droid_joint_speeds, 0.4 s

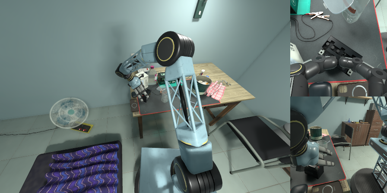R joints -14 42 30 93 -49 82 -125, 667 237 859, 5 -60 -80, -99 -13 3, 2, tips 0 -15 158, 30 108 169, 0 10 160, -30 115 166. Torso joints 348. Base. Head 2 48. Camera 19 206 1497, 67 2 -74, 3 -100 0

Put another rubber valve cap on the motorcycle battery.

[-0.46, 0.35, -0.27, -0.10, -0.61, 0.72, 0.15, 1.00, 0.000, 0.000, 0.000, 0.000, 0.000, 0.000, 0.000, 0.000, 0.000, 0.000, 0.000, 0.000, -0.003, 0.000, 0.000, 0.000, 0.00, 0.00]
